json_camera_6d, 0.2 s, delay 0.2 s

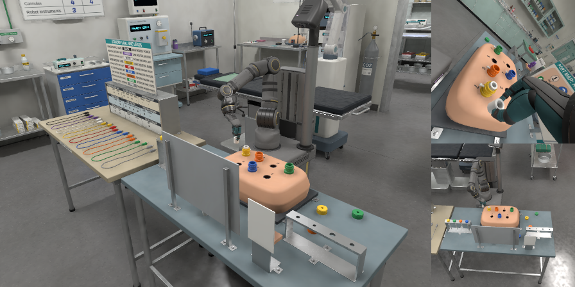R 96 -29 1469, 3 91 41, 33 37 -87, 10, tips 13 24 104, 13 55 105, 6 37 53. Base. Camera 757, -4 -91 -40
{"arm": {"position": [0.096, -0.029, 1.469], "rotation": [0.943, -0.164, 0.289, 0.331, 0.374, -0.867], "gripper": 0.010, "thumb": [0.013, 0.024, 0.104], "index": [0.013, 0.055, 0.105], "middle": [0.006, 0.037, 0.053]}, "base": [0.000, 0.000, 0.000]}

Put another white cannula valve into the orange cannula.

{"arm": {"position": [0.175, -0.031, 1.378], "rotation": [0.790, -0.279, 0.547, 0.612, 0.293, -0.734], "gripper": 0.000, "thumb": [0.014, 0.034, 0.101], "index": [0.014, 0.046, 0.102], "middle": [0.006, 0.037, 0.054]}, "base": [0.000, 0.000, 0.000]}
